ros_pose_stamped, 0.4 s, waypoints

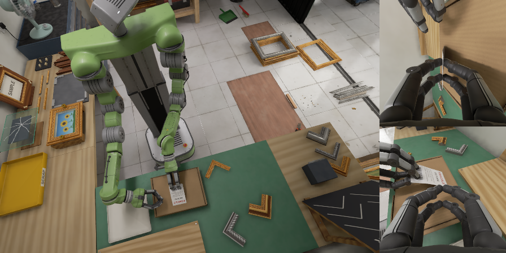R 664 -139 122, 36 74 -56, 90 -44 -1, 0, tips 18 -6 146, 18 7 146, -18 6 146, -18 -7 146. L 629 -36 119, 85 -16 -51, -50 10 -86, 0, tips 18 5 146, 18 -6 146, -18 -6 146, -18 6 146. Base. Camera 835 55 1162, -44 10 -89, 36 93 -8
right_pose: {position: {x: 0.6644, y: -0.1394, z: 0.1222}, orientation: {x: -0.750, y: -0.468, z: -0.394, w: 0.250}}
right_gripper: {position: 0.0000}
right_thumb: {thumb_x: 0.0184, thumb_y: -0.0061, thumb_z: 0.1461}
right_index: {index_x: 0.0184, index_y: 0.0070, index_z: 0.1463}
right_middle: {middle_x: -0.0184, middle_y: 0.0059, middle_z: 0.1457}
right_ring: {ring_x: -0.0184, ring_y: -0.0071, ring_z: 0.1456}
left_pose: {position: {x: 0.6287, y: -0.0364, z: 0.1192}, orientation: {x: -0.553, y: 0.670, z: -0.380, w: 0.318}}
left_gripper: {position: 0.0000}
left_thumb: {thumb_x: 0.0181, thumb_y: 0.0051, thumb_z: 0.1463}
left_index: {index_x: 0.0184, index_y: -0.0064, index_z: 0.1464}
left_middle: {middle_x: -0.0184, middle_y: -0.0057, middle_z: 0.1464}
left_ring: {ring_x: -0.0184, ring_y: 0.0060, ring_z: 0.1457}
base: {forward: 0.0000, left: 0.0000, turn_left: 0.000}

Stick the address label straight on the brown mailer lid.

right_pose: {position: {x: 0.6806, y: -0.0866, z: 0.1045}, orientation: {x: -0.737, y: -0.486, z: -0.393, w: 0.257}}
right_thumb: {thumb_x: 0.0184, thumb_y: -0.0038, thumb_z: 0.1444}
right_index: {index_x: 0.0184, index_y: 0.0038, index_z: 0.1451}
right_middle: {middle_x: -0.0184, middle_y: 0.0017, middle_z: 0.1446}
right_ring: {ring_x: -0.0184, ring_y: -0.0039, ring_z: 0.1443}
left_pose: {position: {x: 0.6140, y: -0.0342, z: 0.0961}, orientation: {x: -0.559, y: 0.678, z: -0.367, w: 0.306}}
left_gripper: {position: 0.0003}
left_thumb: {thumb_x: 0.0181, thumb_y: -0.0042, thumb_z: 0.1418}
left_index: {index_x: 0.0184, index_y: 0.0080, index_z: 0.1401}
left_middle: {middle_x: -0.0184, middle_y: 0.0074, middle_z: 0.1401}
left_ring: {ring_x: -0.0184, ring_y: -0.0045, ring_z: 0.1408}
base: {forward: -0.0001, left: 0.0000, turn_left: 0.000}
